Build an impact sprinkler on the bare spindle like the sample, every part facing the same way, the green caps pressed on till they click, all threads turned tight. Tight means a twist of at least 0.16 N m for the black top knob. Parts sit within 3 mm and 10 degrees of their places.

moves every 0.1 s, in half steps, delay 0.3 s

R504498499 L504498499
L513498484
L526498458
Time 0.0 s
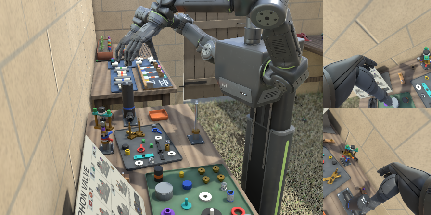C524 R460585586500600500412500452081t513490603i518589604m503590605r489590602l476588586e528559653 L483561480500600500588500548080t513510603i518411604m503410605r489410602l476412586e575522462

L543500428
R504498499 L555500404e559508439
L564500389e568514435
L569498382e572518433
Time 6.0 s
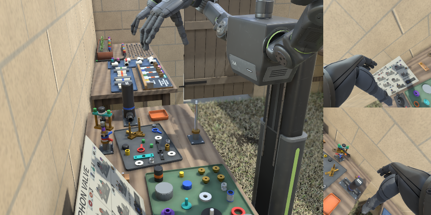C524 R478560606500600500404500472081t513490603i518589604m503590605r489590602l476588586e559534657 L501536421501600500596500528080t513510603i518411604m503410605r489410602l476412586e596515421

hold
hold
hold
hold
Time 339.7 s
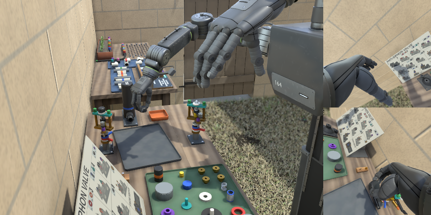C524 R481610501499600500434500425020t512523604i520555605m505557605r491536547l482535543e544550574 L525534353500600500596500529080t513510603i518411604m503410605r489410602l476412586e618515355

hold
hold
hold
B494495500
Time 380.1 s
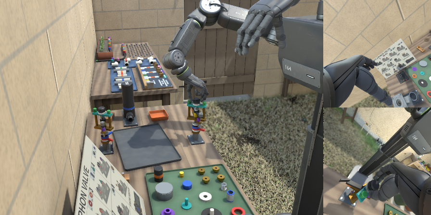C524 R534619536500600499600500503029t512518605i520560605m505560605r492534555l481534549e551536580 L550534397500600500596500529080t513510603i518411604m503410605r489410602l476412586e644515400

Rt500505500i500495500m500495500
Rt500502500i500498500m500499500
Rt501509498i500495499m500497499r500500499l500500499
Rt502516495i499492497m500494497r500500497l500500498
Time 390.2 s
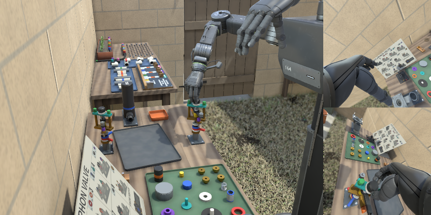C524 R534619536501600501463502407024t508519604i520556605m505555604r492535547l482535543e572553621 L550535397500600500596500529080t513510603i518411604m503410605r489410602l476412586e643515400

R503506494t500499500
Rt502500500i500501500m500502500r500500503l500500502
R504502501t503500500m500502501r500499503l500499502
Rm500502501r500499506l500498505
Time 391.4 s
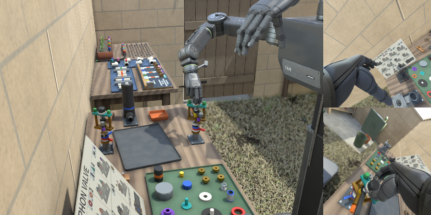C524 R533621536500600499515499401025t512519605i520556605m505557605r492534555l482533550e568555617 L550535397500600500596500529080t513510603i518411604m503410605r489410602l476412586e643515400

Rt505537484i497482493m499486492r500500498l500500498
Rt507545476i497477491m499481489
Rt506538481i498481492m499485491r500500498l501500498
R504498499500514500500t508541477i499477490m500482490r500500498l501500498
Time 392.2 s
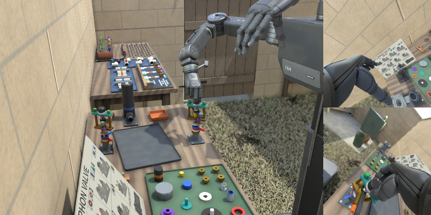C524 R533621536500600499511499401017t511523604i518554605m503550604r492534552l483533547e568556617 L550534398500600500596500529080t513510603i518411604m503410605r489410602l476412586e643515400

R505498497500556498500t511540478i494479490m500483491r500500498l500500498
R505498497500556500500t512535482i495481492m500485492r500500498l500501498
R503498496500556500500t514532485i494484493m501487493
R505496497500556500500t515528488i492486494m503491495r499501499
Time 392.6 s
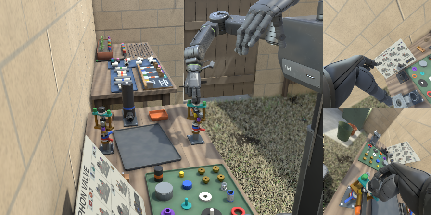C524 R533621536500600499483499402015t506524603i522552605m505551604r492534550l483533545e571554620 L550534397500600500596500529080t513510603i518411604m503410605r489410602l476412586e644515400

R505496497500558500500t515525490i493486494m501492496l500501499
R507496495500558500500t516524491m499491496r500501499
R507496495500556500500t517525491r500501499
R507496495500544500500t519527489m499490495r500501499l500501500
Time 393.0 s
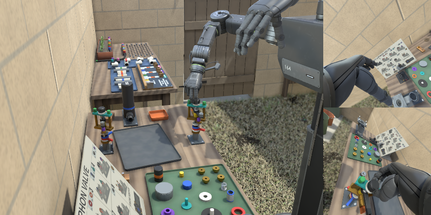C524 R533621536500600500454500411014t504525603i521552605m506551604r492534548l482534543e572553621 L549535398500600500596500529080t513510603i518411604m503410605r489410602l476412586e644514400

Rt520529487i498483493m500489495
Rt520529487i498482493r500501499
Rt521530486i497481492
hold
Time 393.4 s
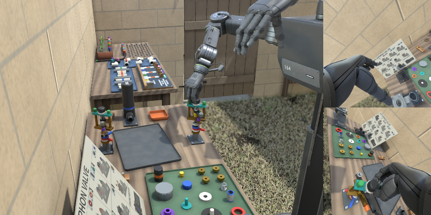C524 R533621536500600500431500428012t504526603i520552605m504549603r492535547l482535543e572555621 L549534398500600500596500529080t513510603i518411604m503410605r489410602l476412586e644514400

Rt521527488m499492496
Rt514517495i496488496m499495498
R509494493500500500500t503502500i499498500m500499500
R509496493500484500500t500499500i500501500m501502500
R509496495500450500500t501498500i500502500m501503500
R509496495500416500500t502498500
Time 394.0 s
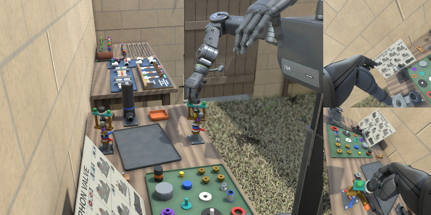C524 R532621536500600500429500430010t504527602i523552605m505547603r492536547l482535543e572555621 L549534398500600500596500529080t513510603i518411604m503410605r489410602l476412586e644515400

R509496497500394500500t502498500i500502500m500502500
R509496495498384500500t504493501i499507500m501509501r500499502l500499502
R505496495496406501500t506493501i499507499m500510501r500499503l500499503
R503496494494442501500t507495502i497506500m500510501r500498506l500498505
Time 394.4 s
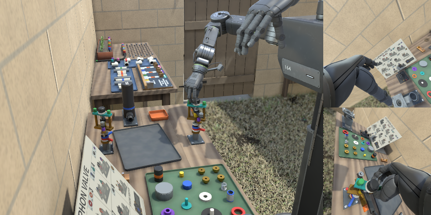C524 R533621536501600501445501416016t503524603i523555605m505551603r492536547l482535543e573554621 L549534398500600500596500529080t513510603i518411604m503410605r489410602l476412586e644514400

Ri497502500m500504501r500500504l500499503
Ri498499500m500500501r500500502l500500502
Rt502501500m500498500r500500502l501500501
Ri500499500l501500501
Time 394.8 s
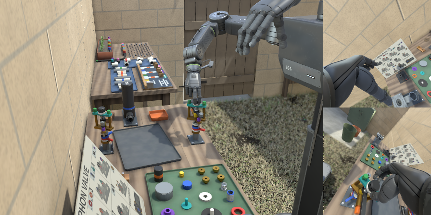C524 R534621535500600500497500400033t510517604i521562605m505563605r492534551l482533547e569554618 L550535397500600500596500529080t513510603i518411604m503410605r489410602l476412586e644514400

R504498501t501505500i500497501m500496500r500499503l501499502
Rt501511500i500492500m500491500
Rt501503500i500497500m500498500
Rt502517495i499495498m500495497r500500499
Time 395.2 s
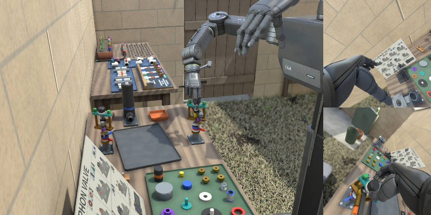C524 R533621535500600499499499400031t512517605i520561605m505561605r492534554l482533548e569555618 L550535397500600500596500529080t513510603i518411604m503410605r489410602l476412586e644514400

Rt505534484i498488495m499488493r500500498l500500498
Rt508547469i497478490m499480488r500500497
R503498496500504500500i497478490m499481490
R503496494500520500500t509546468i496474488m501479489r500500498l501500498
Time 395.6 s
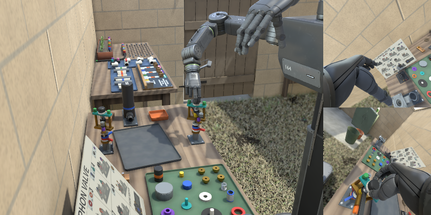C524 R533621536500600499499499400021t512522604i520556605m505555604r492534555l482533550e570555619 L550534398500600500596500529080t513510603i518411604m503410605r489410602l476412586e644514400

R505496493500536500500t509545469i496472487m503484492r500500498
R505496493500550500500r500500498l501501498
R507498493500554500500r500500498l500500498
R509498493500556500500t511544471i495474489m500484492r500500498l500500498
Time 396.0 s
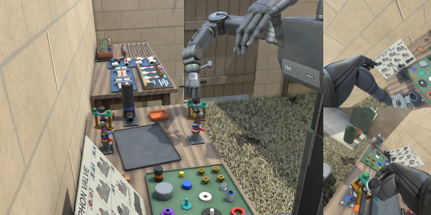C524 R533621536500600499493499400015t511525603i520556604m502550602r492534552l483533547e570555619 L549534398500600500596500529080t513510603i518411604m503410605r489410602l476412586e643514400

R509498493500556500500t512542473i496476489r500500498l500500498
R507496495500556500500t514540475i497478490m499486493
R505496495500556500500t516537478i497479491m502488494r499501499l500501499
R505496493500556500500t517534481i501479491m503492496
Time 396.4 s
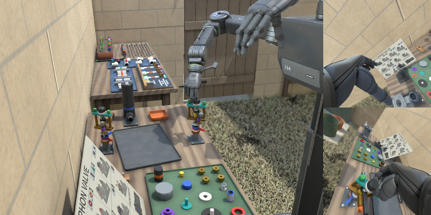C524 R533621536500600500464500407013t505526603i520554604m504550602r492533549l483533545e572554621 L549534398500600500596500529080t513510603i518411604m503410605r489410602l476412586e644514400

R508494491500556500500i504480492m502495498
R512494488500556500500t516530484i502481492r500501499l500501500
R515494486500550500500t511527486i498486494m500497498
R513494486500536502500t511527488i498483495m500494499r500501499
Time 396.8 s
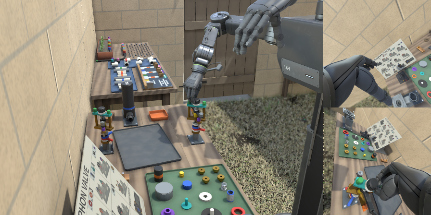C524 R532621537500600500437500422006t505531601i518553604m504545601r491534548l482534543e573555622 L549534398501600500596500529080t513510603i518411604m503410605r489410602l476412586e644514400

Rt511522491i497485496m500496499r500501499l500501499
Rt512519493i497487496m500497500
Rt511517495i498488497
Rt511512497i499490497m501500501r500501500
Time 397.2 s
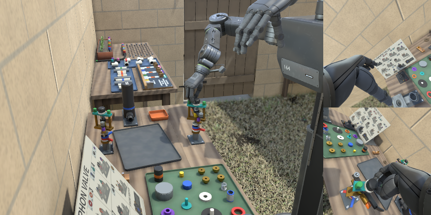C524 R532621537500600500419500442002t503533601i521552605m504543601r492535547l482535543e571556620 L549534398500600500596500529080t513510603i518411604m503410605r489410602l476412586e644515399

Rt511509499i499492498m500501502
Rt511505499i499495498m500504502r500500501l500500501
Rt510495501i499503499m501512503r500499503l501499503
Rt510486502i500510500m501518503r500499505l501498506
Rt511485502i500511500m501518502r500498507l501498506
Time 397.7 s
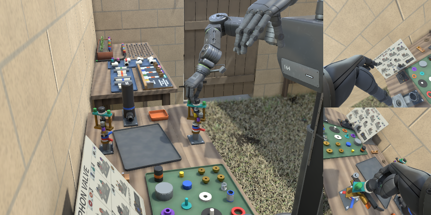C524 R532621537499600500418499443004t502531603i520552606m504544602r492536547l482535542e571556620 L549534398500600500596500529080t513510603i518411604m503410605r489410602l476412586e644515399

Rt514485502
Rt513492500m500504500l500499502
Rt505497500l500500501
Rt499501500r500500501
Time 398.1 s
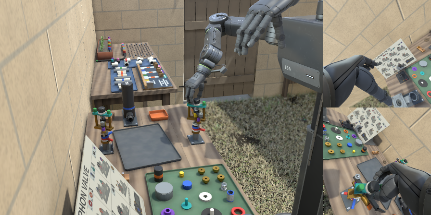C524 R533621535500600500419500442033t508516604i520562605m505561605r492534553l482533548e571556620 L550535397500600500596500529080t513510603i518411604m503410605r489410602l476412586e644515399

R500492502t497503500
R502480502t497503500
R504458501e504480501
R504440501
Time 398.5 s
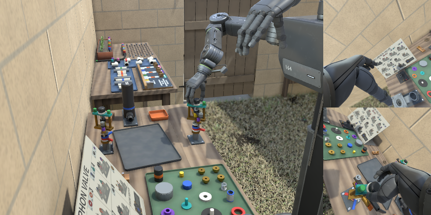C524 R533621535500600500418500442038t515513604i520564605m505564605r492534555l482533550e571556620 L550535397500600500596500529080t513510603i518411604m503410605r489410602l476412586e644514400

R499418504
R494402509
R483412530
R467438551
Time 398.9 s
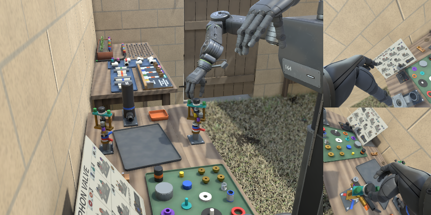C524 R533612535500600500418499442036t513515604i520564605m505564605r492534556l482533550e572553621 L550534397500600500596500529080t513510603i518411604m503410605r489410602l476412586e644514400

R459464564
R457480564
R470488548
R483494526500500500500
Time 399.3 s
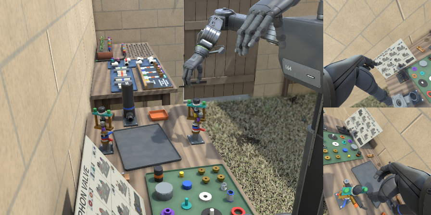C524 R529601542500600500418500442036t513515604i520564605m505564605r492534556l482533550e578551625 L550535397500600500596500529080t513510603i518411604m503410605r489410602l476412586e644514400

hold
R500498502
hold
hold
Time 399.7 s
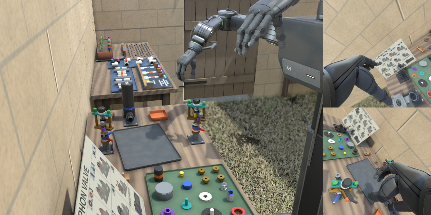C524 R525599547500600499419500442036t513515604i520564605m505564605r492534556l482533550e580552627 L550534398500600500596500529080t513510603i518411604m503410605r489410602l476412586e643514400

R508516503500510500500t500503500i500496500m500496500
R513532504500520500500t500504500i500495500m500495500
R519544505500526500500t500504500m500495500
R519542505500526500500t500501500i500499500m500499500
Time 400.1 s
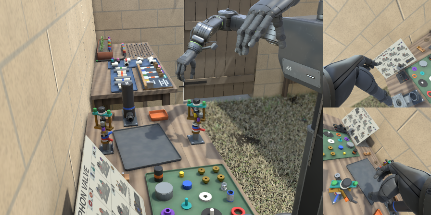C524 R524599547500600500418500442036t513515604i520564605m505563605r492534556l482533550e581552627 L550535397500600500596500529080t513510603i518411604m503410605r489410602l476412586e643514400

R513530504500520500500t501511498i499495499m500495498r500500499l500500499
Rt500501500i500499500m500499500r499500500l500499500
Rt500508498i499496499m500496499r500500499l500500499
Rt501517495i499491498m500491498r500500498l500500498
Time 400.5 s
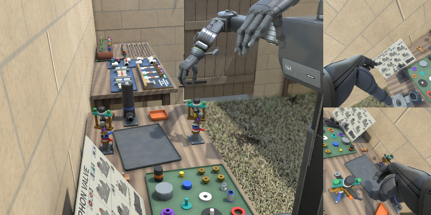C524 R527606548500600500411500454027t513519604i520559605m505559605r492534556l482533550e581554627 L550534397500600500596500529080t513510603i518411604m503410605r489410602l476412586e643514400

Rt499498501i500501501m500501501r500500501l500500501
Rr500500501l500500501
R506510501500502500500t499488503i501506501
R510530502500508500500
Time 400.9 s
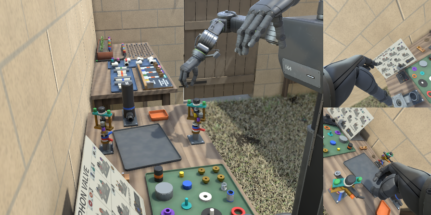C524 R527607548500600500410500457006t514533602i519552604m505551604r492534554l482533549e580554627 L550535397500600500596500529080t513510603i518411604m503410605r489410602l476412586e643514400

R512552502502516500500e486504489
R515570505502522500500e482506489
R515574505502522500500
R515568505500520500500
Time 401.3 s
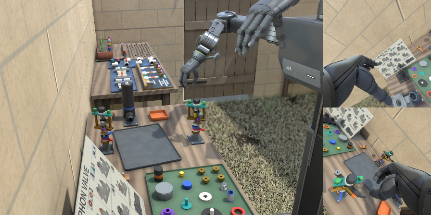C524 R528611549500600500408500460024t512521604i520558605m505557605r492534555l482533550e580555627 L550534397500600500596500529080t513510603i518411604m503410605r489410602l476412586e643514400

R512548502500514502500
R508528501
R504512501500504500500
R504502501500502500500
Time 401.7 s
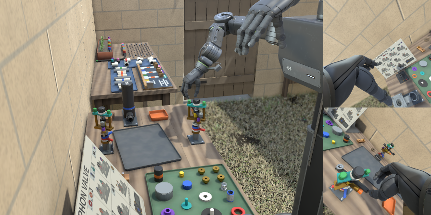C524 R530621549500600500405500470024t512521605i520558605m505557605r492534555l482533550e577556625 L550535397500600500596500529080t513510603i518411604m503410605r489410602l476412586e644514400

R502500500
hold
hold
R502506500
R502514500
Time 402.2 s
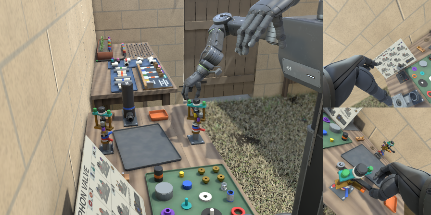C524 R530624549500600500404500472024t512521605i520558605m505557605r492534555l482533550e576557624 L550535397500600500596500529080t513510603i518411604m503410605r489410602l476412586e644514400

R502522500
R500526500
R502526500
R502524500
R502520500
